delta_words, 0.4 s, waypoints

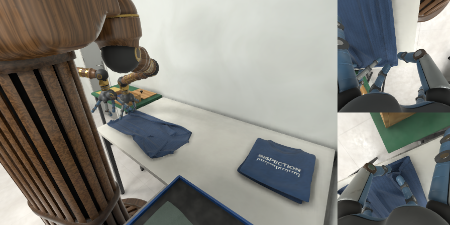R -400 653 1333, -1 99 15, 92 6 -38, 27, tips 0 -23 179, 145 0 159, 1 24 179, -144 0 160. L -470 546 1107, 0 100 0, -4 0 -100, 36, tips 0 28 179, 146 0 157, 0 -28 179, -146 0 158. Base. Camera 694, -4 47 88, 100 8 0

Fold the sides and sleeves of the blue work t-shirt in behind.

R right 1 up 18 tipnear 1 close 9t500505497i499500500m499491496r499500499 L tipaway 0 open 1i500500500m500500500r500500500 B500500500
